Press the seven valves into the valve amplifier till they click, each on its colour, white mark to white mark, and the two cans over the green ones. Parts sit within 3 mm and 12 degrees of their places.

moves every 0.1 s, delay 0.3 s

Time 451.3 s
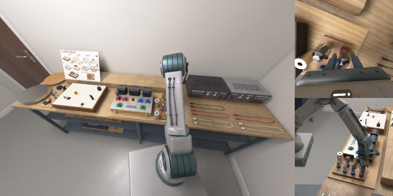C548 R554670407501600500596499530046e528555346 E490548

hold
R500500500500500500500
hold
hold
hold
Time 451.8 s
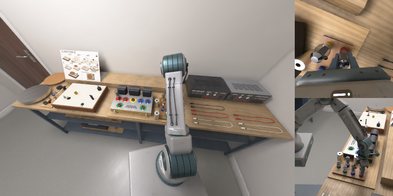C548 R554671407501600500595499530030e528555346 E490548

R500495500
R500488500
R500476500
R500465500e494484486
R500453500
R499446501
R499444501
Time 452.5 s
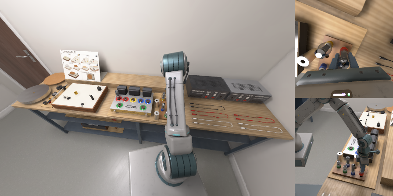C548 R554665407501600500595499530030e528553344 E490548

R495446500
R483454500500502500500
R468462499500504500500
R454473499500505500500
R448481498500505500500
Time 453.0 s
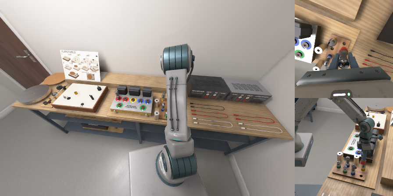C548 R553638407501600501596499529030e526543334 E490548

R445489497499506500500
R444493497500506500500
R443497498500507501500e476501492
R443499497500507501500
R443502498500507500500
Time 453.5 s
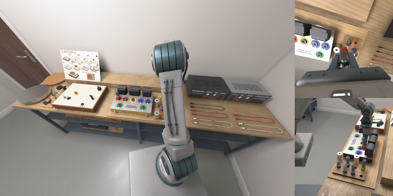C548 R529627406501600500598499520030e517538326 E490548

R443503498500507500500
R443505497500507501500
R444506497500508501500
R444508498500508500500
R444510498500507500500
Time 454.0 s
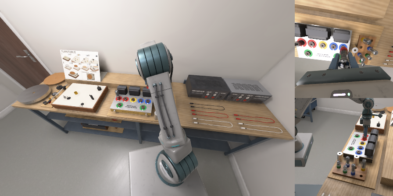C548 R500627405501600500600499508030e505539323 E490548

R444512498500506500500
R446514497500506501500
R448517497500506501500e471519502
R451520498500505500500e471522503
R459522498500504500500
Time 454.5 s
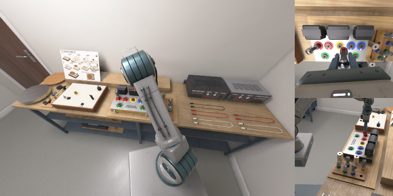C548 R471632404501600500600499495030e493544323 E490548

R470522499
R484518499501502501500
R492514500
R497508499
hold
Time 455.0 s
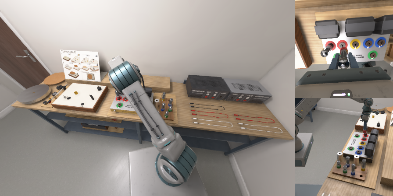C548 R451642403500600500599500488030e480555325 E490548

hold
hold
hold
R501506500
R501512501499501500500
R501518501
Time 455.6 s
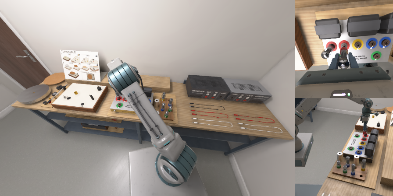C548 R449645403500600501599500487030e479556326 E490548

R501518501
R501516500
R501512500
R501510500
R501507500
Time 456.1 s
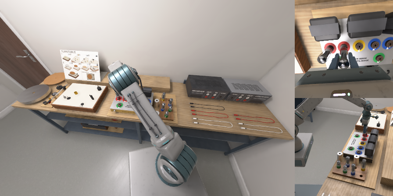C548 R450652403500600500599500486030e478559328 E490548

R500504500
hold
hold
hold
R501503500
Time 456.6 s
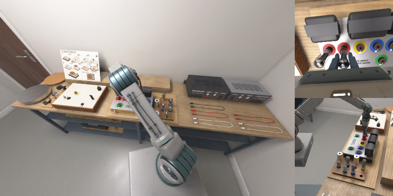C548 R449656403500600500599500486030e477561329 E490548

R501507500
R501510500
R501510500
R501511499
R501514499
R500515499499500499500
